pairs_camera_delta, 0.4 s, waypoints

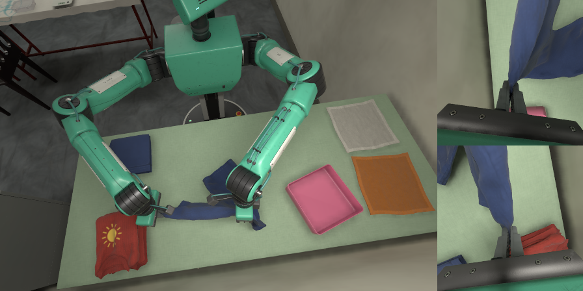R -219 256 728, 11 51 85, -4 86 -51, 3. L 86 228 655, 10 63 77, 6 -78 63, 4. Base. Camera 947, -6 -40 -91

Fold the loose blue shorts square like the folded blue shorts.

R: position x=-16 y=-50 z=-33 rotation rx=-4.3 ry=+3.6 rz=+6.4 grip=-3 | L: position x=-28 y=-32 z=-60 rotation rx=-5.4 ry=+5.3 rz=+5.1 grip=+2 | base forward=+0 left=+0 turn_left=+0.0
